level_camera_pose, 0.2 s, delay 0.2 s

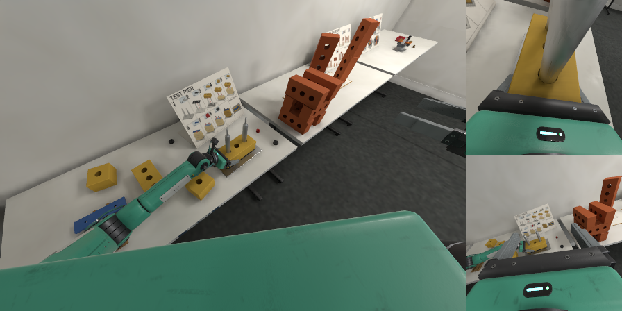R 386 206 271, -53 15 84, 85 8 52, 110. L -14 652 489, 64 53 56, 66 0 -75, 92. Base. Camera 687, 0 80 60, 100 0 0
R596552318447515584585508552110 L496663372564553556566500425092 B500500500

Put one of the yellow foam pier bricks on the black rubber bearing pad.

L497663374563552557567499426110
